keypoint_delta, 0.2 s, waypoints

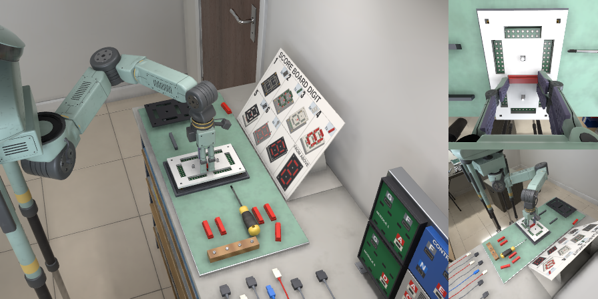R -59 1053 1110, 0 100 0, 33 0 -94, 53. Base. Camera 1115, 0 67 74, 100 0 0

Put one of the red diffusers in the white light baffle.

R500502500495500514505500486 B500500500
